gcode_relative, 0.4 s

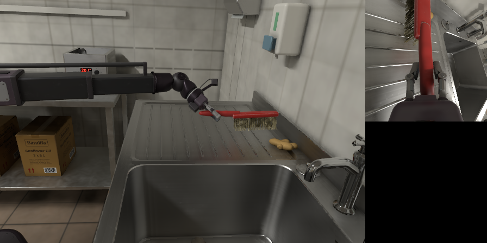R 799 -629 77, 12 -84 -52, -65 -47 60, 29. Camera 70 -1071 420, 71 58 -40, 65 -76 4

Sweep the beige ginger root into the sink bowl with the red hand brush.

G91 G1 X40.8 Y-2.4 Z-11.5 A3.5 B3.2 C-0.9 S0.0
